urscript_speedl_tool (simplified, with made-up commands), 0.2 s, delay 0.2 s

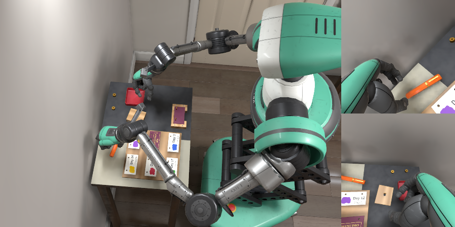R -59 1144 772, 10 92 -37, -82 29 49, 18, tips 15 24 125, 15 70 125, 6 44 74, -10 40 66, -21 39 60. L -172 1206 597, 0 100 0, 95 0 -30, 36, tips 15 -21 124, 24 -72 125, 6 -73 125, -10 -40 66, -21 -39 59. Base. Camera 1988, 3 85 52, 100 -4 0

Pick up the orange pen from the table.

right: speedl(in_tool([0.000, 0.000, 0.000, 0.00, 0.00, 0.00]), a=5)
right: rq_move(208)
right: set_thumb([0.000, 0.000, 0.000])
right: set_index([0.000, 0.000, 0.000])
right: set_middle([0.000, 0.000, 0.000])
right: set_ring([0.000, 0.000, 0.000])
right: set_little([0.000, 0.000, 0.000])
left: speedl(in_tool([0.043, -0.009, 0.068, 0.00, 0.00, 0.00]), a=5)
left: rq_move(181)
left: set_thumb([-0.004, 0.009, 0.000])
left: set_index([0.000, -0.002, 0.004])
left: set_middle([0.000, 0.002, 0.004])
left: set_ring([-0.005, 0.000, 0.004])
left: set_little([-0.005, 0.000, 0.004])
set_base([0.000, 0.000, 0.00])
